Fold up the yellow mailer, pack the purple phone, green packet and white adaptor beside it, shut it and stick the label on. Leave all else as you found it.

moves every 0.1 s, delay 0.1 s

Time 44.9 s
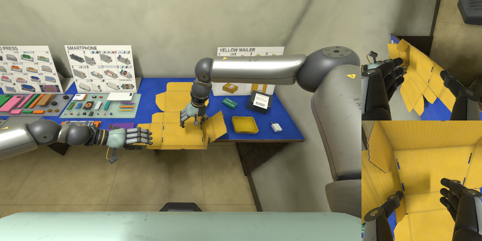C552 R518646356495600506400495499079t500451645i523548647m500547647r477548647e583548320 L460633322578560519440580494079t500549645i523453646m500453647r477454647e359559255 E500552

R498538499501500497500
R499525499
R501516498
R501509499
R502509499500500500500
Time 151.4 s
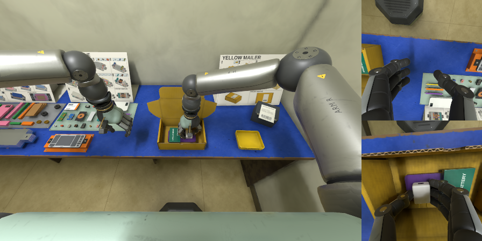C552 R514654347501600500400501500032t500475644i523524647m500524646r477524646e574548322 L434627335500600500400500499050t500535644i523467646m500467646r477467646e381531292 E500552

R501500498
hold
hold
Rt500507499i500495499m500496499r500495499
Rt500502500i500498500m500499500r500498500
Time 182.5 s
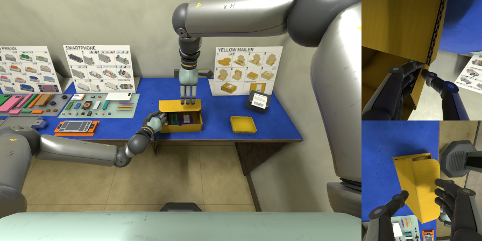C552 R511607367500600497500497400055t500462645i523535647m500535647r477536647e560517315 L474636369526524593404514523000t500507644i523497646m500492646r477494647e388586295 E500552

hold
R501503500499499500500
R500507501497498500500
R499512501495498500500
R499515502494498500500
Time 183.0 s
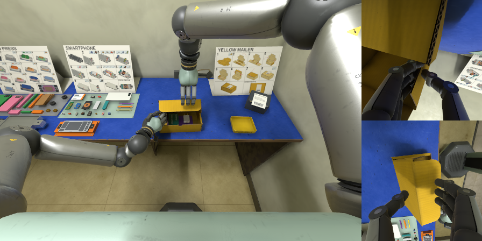C552 R510610368500600492502492400055t500462645i523535647m500535647r477536647e556520316 L474636369526524593404514523000t500507644i523497646m500492646r477494647e388586295 E500552

R499515502495498500500
R499510501496498500500
R500504499
R501501499
hold
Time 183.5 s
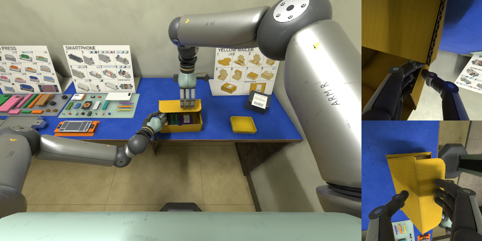C552 R510615369500599486504486401056t500462645i523536647m500536647r477536647e550524317 L474636369526524593404514523000t500507644i523497646m500492646r477494647e388586295 E500552

hold
Rm500501499 Lt500489495m500512494r500515492
Lt500496498i500501499m500504498r500505497
Lt500501500i500499500m500499500r500499500
R501500498
Rm500500501 Lt500501500i500499500
Lt500501500i500498500m500499500r500500499
Lt500503500i500496501m500497500r500498500
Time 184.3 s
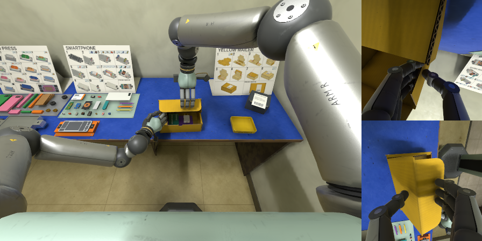C552 R510615369501599486504486401057t500462645i523536647m500537647r477536647e550524317 L474636369526524593404515523002t500510644i523496646m500490647r477491647e388586295 E500552

Rm500499500 Lt500507500i500489501m500493500r500492499
Lt500513500i500487500m500491500r500489499
Lt500517500i500485500m500489500r500489500
Lt500517500r500492500
Lt500509500m500496500
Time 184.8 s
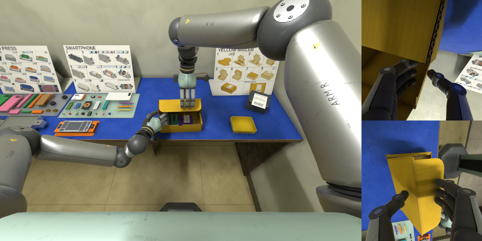C552 R510615369501599486504486401056t500462645i523536647m500536647r477536647e550524317 L474636369527523593404515524030t500526644i523480646m500478647r477479646e388586295 E500552

Ri500501499 L501499498t500500501r500498500
Lt500496500
L501499496t500496500
Ri500500501 L501497488
L501495479
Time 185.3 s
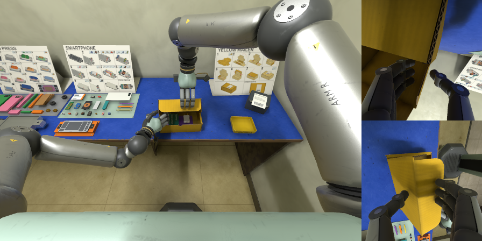C552 R510615369500599486504486401056t500462645i523537646m500536647r477536647e550524317 L475636367527524593404515524031t500526645i523477646m500477647r477478646e388587294 E500552

L496493471498501500500t500499500
Ri500499500 L490490468495503500500e479486486
L482489474490505501500
L475489484487506501500
R501501498 L471490490486507501500e459442464
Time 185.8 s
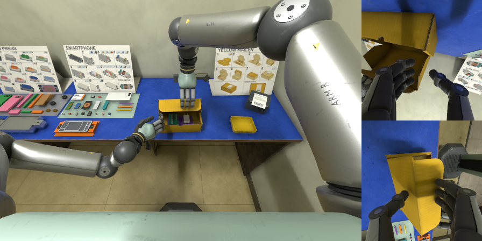C552 R510615369500599486504486401056t500462645i523536647m500536647r477536647e550524317 L467631354532536588405518527030t500525645i523477646m500477647r477478646e374575284 E500552

R501503498 L470491492485507501500e466445461
R502505497 L472491494484507501500
R502507497501500500500 L476492499481506501500
R502508496 L480492505479505501500
R502510496503500500500 L485493511478503502500
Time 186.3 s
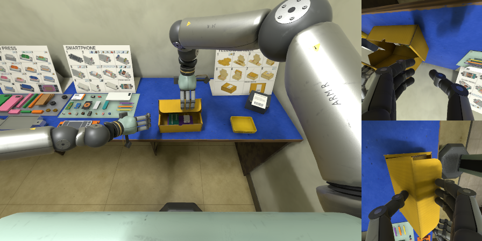C552 R510617369501599487504487401056t500462645i523536647m500536647r477536647e552525318 L455627352541559569409527532030t500525645i523477646m500477647r477478646e363554268 E500552

R502511495505500500500 L490493516476501503500
R502511495505500501500 L494492517476500503500
R502510495505500501500 L495491517477500503500
R501507496505500500500r500499499 L496493513482500502500
R501505497503500500500t500501500 L498495508488500502500e514485520
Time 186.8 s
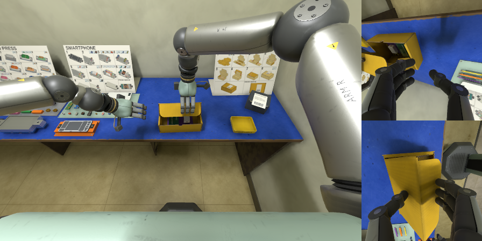C552 R510622367500600496504496400057t500462645i523537647m500537647r477537647e560525318 L450624359540583539409535521030t500525645i523477646m500477647r477478646e369543281 E500552

L499497503
hold
Ri500498499r500499500
Rm500498499 L501499500500500500500
hold
R501502498501500500500i500499500m500499499 L501499499
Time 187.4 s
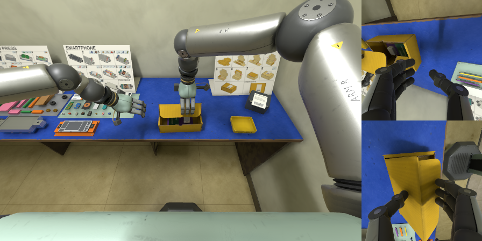C552 R510623367500600497504497400057t500462645i523536646m500536646r477536646e561526318 L450624360540585535408535519030t500525645i523477646m500477647r477478646e372541284 E500552

R501502498502500500500i500500501r500495500
R501503498503500501500t500503500i500499500m500498500r500499500
R501506497506499501500t500506499i500497500m500497500r500498500
R502508496509500500500
R501509495510500500500t500505500i500496500m500497500r500497500
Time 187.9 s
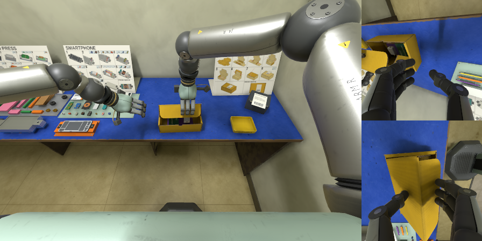C552 R510624366500600505505505400054t500464644i523536646m500535646r477535646e565525318 L450624360540585535408535519030t500525645i523477646m500477647r477478646e372541284 E500552

R501509495511500501500t500503500
R502509495511500501500m500497500
R502509496511500501500
R501509497511500501500t500504500i500496500m500496500r500496500
R501509496512500501500
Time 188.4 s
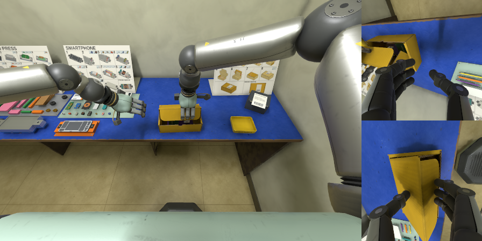C552 R510628365499597525504525403049t500466644i523534646m500534646r477534646e571526318 L450624360540585535408535519030t500525645i523477646m500477647r477478646e372541284 E500552

R501509495512500500500i500495500m500496500r500496500e502500500
R501509494511500500500t500504500m500496500
R501509494510500501500r500497500
R501509494510500501500t500505500
R501507495508500500500
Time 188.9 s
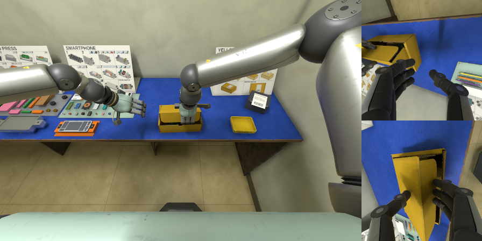C552 R510633363498590544504544410045t500468644i523531647m500530646r477530646e572527318 L450624360540585535408535519030t500525645i523477646m500477647r477478646e372541284 E500552

R501505496505500500500i500497500r500498500
R501502497i500497499
Rt500506499
hold
Ri500498500
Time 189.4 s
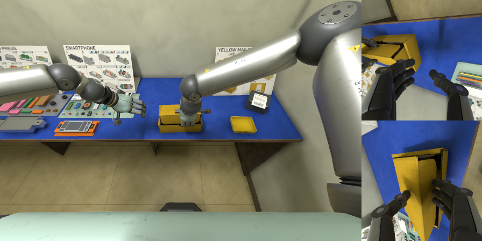C552 R510634362498587550504550413045t500467645i523530646m500530646r477530647e571527318 L450624360540585535408535519030t500525645i523477646m500477647r477478646e372541284 E500552

Rt500505499i500499500
R501501498t500502500m500499500r500499500
Rt500499500i500500499m500501500r500501500
R501502497498500500500i500501500
R501502496497500500500i500501500m500501500r500501500
R501503496497500500500t500500499i500501500m500501500r500501500
R501503496497500500500t500499500i500503500m500503500r500503500
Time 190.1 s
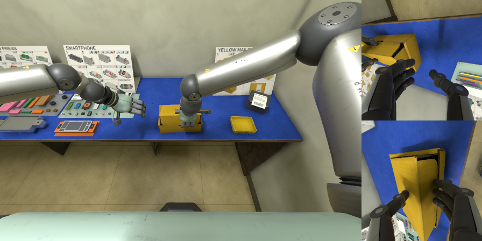C552 R510635360498588547504547412051t500463645i523532646m500531646r477531647e571528318 L450624360540585535408535519030t500525645i523477646m500477647r477478646e372541284 E500552

R501504495496500500500t500497500i500506500m500506500r500507500
R502505494494500500500i500505500m500505500r500505500
R502505494493500500500
R501505495493500500500
R501506496492500500500
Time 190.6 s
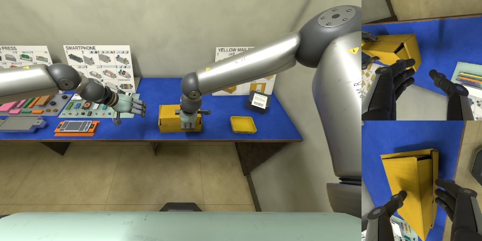C552 R510637358498592538504538408061t500458645i523537646m500536646r477537647e572529319 L450624360540585535408535519030t500525645i523477646m500477647r477478646e372541284 E500552

R501505497492500500500t500503499
R501505497493500499500
R501505497494500499500t500504499
R501505497495500500500t500505500
R501504498496500500500
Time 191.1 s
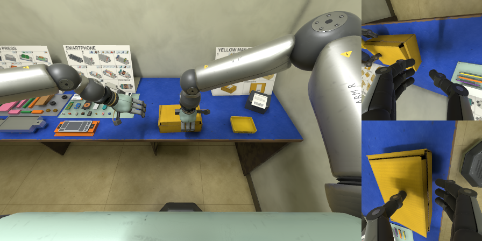C552 R510640357499596527504527404061t500458644i523537646m500537646r477537647e571531319 L450624360540585535408535519030t500525645i523477646m500477647r477478646e372541283 E500552

R501504498t500506500
R501504498498500500500t500506500
R501504498
Rt500505500
R501502498
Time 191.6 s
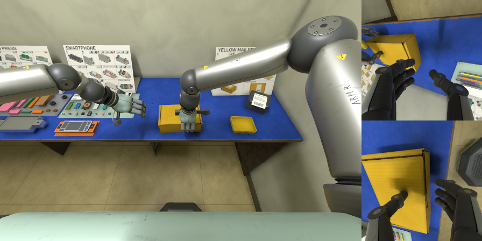C552 R510642357499597525504525403058t500461645i523537646m500537646r477537647e571533320 L450624360540585535408535519030t500525645i523477646m500477647r477478646e372541284 E500552

hold
hold
hold
R502493499t500505500i500497500m500497500r500497500
R504484499t500507500i500494500m500494500r500493500e501489497
R512476502t500509500i500491500m500490500r500490500
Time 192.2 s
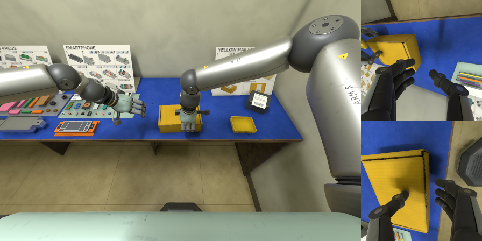C552 R511640356499597524504524403052t500465645i523534646m500534646r477534647e572531319 L450624360540585535408535519030t500525645i523477646m500477647r477478646e372541283 E500552

R523474504t500510500i500489500m500489500r500489500
R538481506t500511500i500489500m500489500r500489500
R550491509t500503500i500499500m500499500r500499500
R556498511t500507498i500498499m500498499r500497499e540498487
R556500511t500502500i500498500m500498500r500497500e539499485
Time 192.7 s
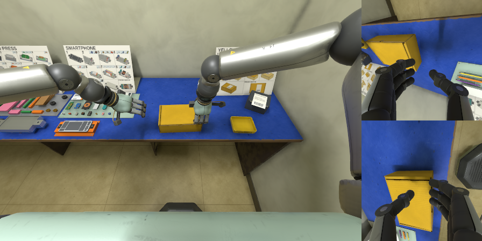C552 R532632361499597524504524403031t500475645i523525646m500524646r477524646e590525313 L450624360540585535408535519030t500525645i523477646m500477647r477478646e371541284 E500552

R555500510t500503500m500496500
R555500510502500500500i500497501e543514483
R556501510506502500500t500502500i500500501m500499500r500499500e547523480
R556502509510505499500t500506498i500498499m500498499r500497499e545522476
R557502509515508499500t500499500i500499500m500501500r500499500e545519470
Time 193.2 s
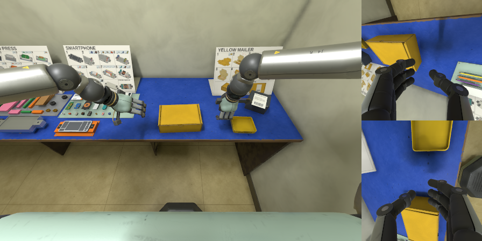C552 R562633367500595532501532405023t500479644i523522647m500520646r477520646e614532301 L450624360540585535408535519030t500525645i523477646m500477647r477478646e371541283 E500552

R554502508519509500500t500499501i500498500m500500501r500501500e546525464
R554502508522509501500m500500501r500501500
R555503508523509502500r500501500e544534450
R556502508524509502500e539535445
R554502508523508503500
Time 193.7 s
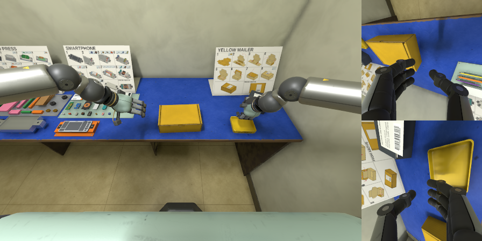C552 R592634372506576565486565426024t500478645i523520646m500520647r477520646e637548277 L450624360540585535408535519030t500525645i523477646m500477647r477478646e371541284 E500552

R552503508522507504500
R550502508522507503500
R538500506517505502500
R524500503512502502500
R509499502
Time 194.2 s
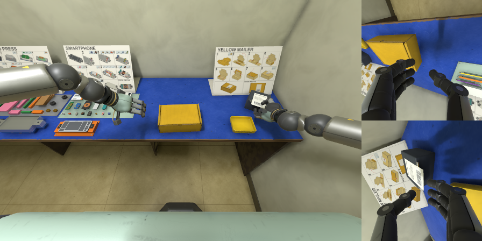C552 R614635376511552585475584452024t500478645i523520646m500520647r477520646e644557259 L450624360540585535408535519030t500525645i523477646m500477647r477478646e371541284 E500552

hold
R499498500501500500500
R499499499
hold
hold
hold
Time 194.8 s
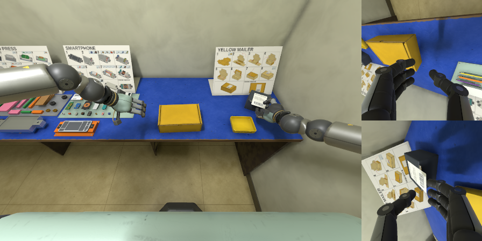C552 R615635376511550586475585453024t500478645i523520646m500520647r477520646e645557259 L450624360540585535408535519030t500525645i523477646m500477647r477478646e371541284 E500552

R498499499
R497499499
R498498500
hold
R500499499
hold
